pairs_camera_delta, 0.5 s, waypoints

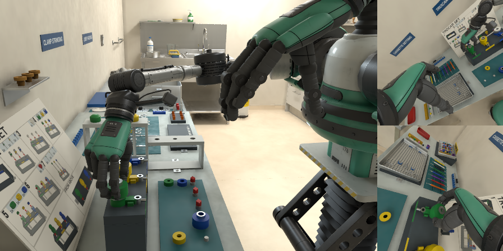R -144 125 639, -2 95 32, -21 31 -93, 34, tips 15 22 124, 24 71 125, 6 72 125, -10 40 64, -21 39 57. L 109 -24 405, -2 95 32, 99 -2 11, 96, tips 15 12 123, 21 -106 124, 4 -106 125, -13 -107 122, -28 -104 102. Base. Camera 483, 2 -95 -32

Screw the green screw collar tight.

R: position x=+0 y=+1 z=-1 rotation rx=-0.9 ry=+47.5 rz=+16.1 grip=-15 thumb thumb_x=+1 thumb_y=+8 thumb_z=-1 index index_x=-1 index_y=-6 index_z=-1 middle middle_x=+0 middle_y=-5 middle_z=-1 ring ring_x=+0 ring_y=+0 ring_z=-5 little little_x=+1 little_y=+1 little_z=-4 | L: position x=+0 y=+0 z=+0 | base forward=+0 left=+0 turn_left=+0.0
